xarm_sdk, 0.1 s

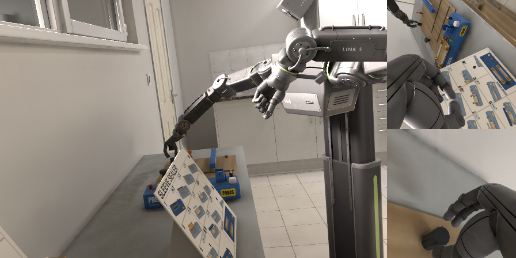R 364 -758 56, 0 0 -100, 59 -81 0, 34, tips 13 16 104, 20 62 106, 5 63 106, -8 34 55, -18 32 50. L 471 268 368, 57 -2 -82, 34 92 21, 0, tips 15 -31 91, 16 -48 92, 6 -37 62, -8 -34 56, -18 -33 50. Base. Camera 1009 1031 535, -40 -90 -18, -90 42 -13
right.set_servo_cartesian([363.6, -757.7, 55.5, 179.9, -0.2, 36.0])
right.set_gripper_position(356)
right.move_thumb(12.6, 16.0, 104.4)
right.move_index(19.8, 62.2, 105.6)
right.move_middle(4.9, 62.5, 105.6)
right.move_ring(-8.0, 33.5, 55.0)
right.move_little(-17.8, 32.4, 49.7)
left.set_servo_cartesian([470.9, 267.8, 367.8, 165.7, 32.1, 152.1])
left.set_gripper_position(0)
left.move_thumb(14.8, -31.0, 90.7)
left.move_index(16.0, -47.6, 92.0)
left.move_middle(5.6, -36.8, 62.4)
left.move_ring(-8.5, -34.0, 55.5)
left.move_little(-18.3, -33.2, 50.2)
base.move(0.0, 0.0, 0.0)

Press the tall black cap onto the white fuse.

right.set_servo_cartesian([362.8, -758.2, 38.7, 179.8, -0.1, 35.9])
right.set_gripper_position(258)
right.move_thumb(12.6, 21.1, 104.5)
right.move_index(19.8, 56.4, 105.6)
right.move_middle(4.9, 56.6, 105.6)
right.move_ring(-8.1, 33.6, 55.0)
right.move_little(-17.9, 32.8, 49.0)
left.move_thumb(14.8, -31.1, 90.7)
left.move_index(16.0, -47.7, 92.1)
left.move_middle(5.5, -36.8, 62.5)
left.move_ring(-8.5, -34.0, 55.6)
left.move_little(-18.2, -33.2, 50.2)
base.move(0.0, 0.1, 0.0)
